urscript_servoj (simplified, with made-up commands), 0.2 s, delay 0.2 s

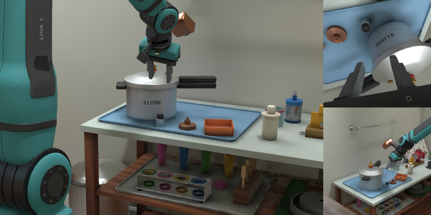R joints 20 0 129 31 28 -36, 644 -154 163, 50 8 -86, 10 98 15, 45. Camera -851 -454 488, 95 19 -27, 20 -98 1
servoj([0.3474, -0.0084, 2.2433, 0.5370, 0.4938, -0.6299])
rq_move(152)

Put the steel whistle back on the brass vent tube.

servoj([0.3864, 0.0260, 2.3677, 1.2172, 0.3456, -1.4947])
